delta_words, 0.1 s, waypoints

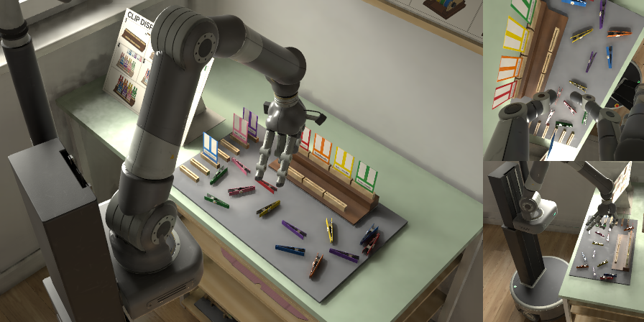R 129 1163 1238, 10 99 -3, -47 2 -88, 24, tips 0 -25 176, 30 125 157, 0 22 178, -30 125 157. Base. Camera 1361, 0 69 72, 100 0 0

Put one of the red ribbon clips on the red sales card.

R left 7 up 3 away 6 tipaway 1 cw 3 tipleft 3 close 1t500501500i500500500m500499500r500499501 B500500500
